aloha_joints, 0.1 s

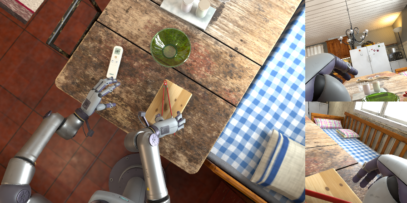R joints -38 68 36 118 -79 -69, 650 90 958, 36 11 -92, 49 -86 9, 77, tips 16 5 136, 27 98 138, 5 98 138, -16 98 134. L joints 31 26 97 110 45 -122, 616 356 1001, 65 -42 -63, -74 -14 -66, 106, tips 17 13 136, 28 -115 137, 6 -116 138, -18 -116 134. Camera 608 138 1847, 7 6 -100, 48 -88 -1
[0.534, 0.446, 1.698, 1.918, 0.779, -2.136, 1.00, 0.017, 0.013, 0.136, 0.028, -0.115, 0.137, 0.006, -0.116, 0.138, -0.018, -0.116, 0.134, -0.655, 1.181, 0.622, 2.060, -1.383, -1.204, 0.73, 0.016, 0.005, 0.136, 0.027, 0.098, 0.138, 0.005, 0.098, 0.138, -0.016, 0.098, 0.134]

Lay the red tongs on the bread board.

[0.534, 0.446, 1.698, 1.918, 0.779, -2.136, 1.00, 0.018, 0.013, 0.136, 0.028, -0.115, 0.137, 0.006, -0.116, 0.138, -0.018, -0.116, 0.134, -0.655, 1.012, 0.916, 2.037, -1.326, -1.091, 0.73, 0.016, 0.004, 0.137, 0.027, 0.098, 0.138, 0.005, 0.098, 0.138, -0.016, 0.098, 0.134]
